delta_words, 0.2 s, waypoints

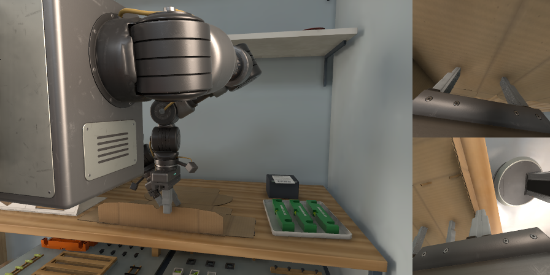R -115 292 762, 0 100 -1, -22 -1 -97, 0. L -121 347 922, 50 86 -11, 22 0 97, 90. Base. Camera 365, 0 10 99, 100 0 0

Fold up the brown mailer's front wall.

R right 20 down 10 away 30 tipaway 0 open 1 L left 2 down 16 tipleft 1 open 1 B500500500
